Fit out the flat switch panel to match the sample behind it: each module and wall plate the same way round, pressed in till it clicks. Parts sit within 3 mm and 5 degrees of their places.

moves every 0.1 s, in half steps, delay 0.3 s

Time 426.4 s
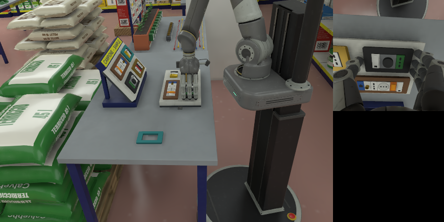C533 R519681575501600499490499401135t500418676i530577678m500577678r470577678e555523552

R490460482501504499500t500507500i500495500
R478456463501512499500m500495500r500496500
R459470437501528499500t500504500i500495500m500496500r500496500
R447488414500542500500r500496500
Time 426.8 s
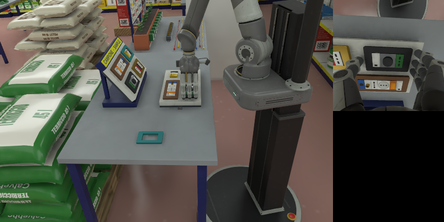C533 R519679574501600499490500401134t500419676i530576678m500576678r470577678e557522549

R441496405499550501500t500502500r500496500
R440500403499556501500t500503500
R441500405499558501500t500504501i500497500m500496500r500498500
R443500406499558501500t500502500i500499500m500499500r500499500
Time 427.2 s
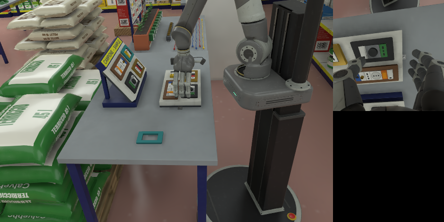C533 R510672561501600500469501405122t500425676i530570678m500570678r470572678e559520540

R443502406497560503500t500504500i500498500m500498500r500498500
R441502405497562503500t500501500i500501500m500501500r500500499
R440500403499562501500r500500499
R440500403499560501500t500499500r500501500
